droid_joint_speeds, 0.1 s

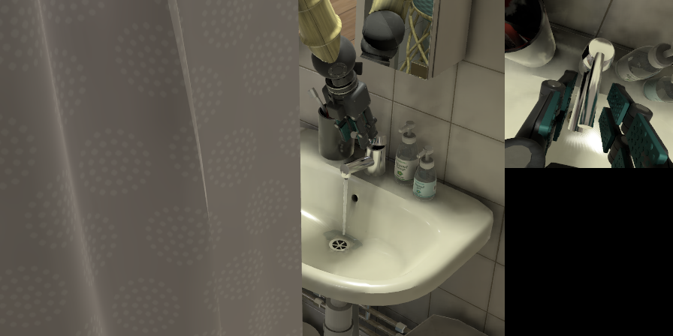R joints 133 -6 -2 105 -133 5 -42, 821 -203 1029, 40 -1 -92, 0 -100 1, 37. Torso joints 778. Camera -454 -1127 1956, 60 59 -54, 69 -73 -3

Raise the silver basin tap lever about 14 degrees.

[0.12, 0.60, 0.46, 0.44, -0.13, -0.88, -0.29, 0.52, -0.001]
